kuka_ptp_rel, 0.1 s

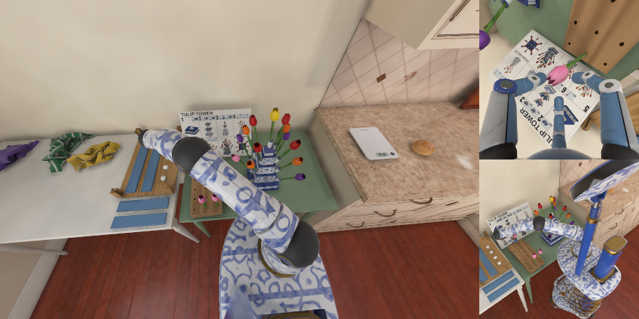R joints -52 62 -4 60 -37 73 -16, 549 336 209, 38 -52 -77, 25 86 -45, 47, tips 0 -31 146, 27 16 146, -27 15 146. Torso joints 593. Base. Camera 12 146 866, 57 -4 -82, -7 -100 0

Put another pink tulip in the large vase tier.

PTP_REL {A1 0.55, A2 0.56, A3 -0.18, A4 0.37, A5 -0.21, A6 -1.14, A7 0.12}
GRIP(44.7)
SET_thumb({thumb_x 0.0, thumb_y 1.5, thumb_z -0.2})
SET_index({index_x -1.8, index_y -1.0, index_z -0.3})
SET_middle({middle_x 2.3, middle_y -0.6, middle_z -0.3})
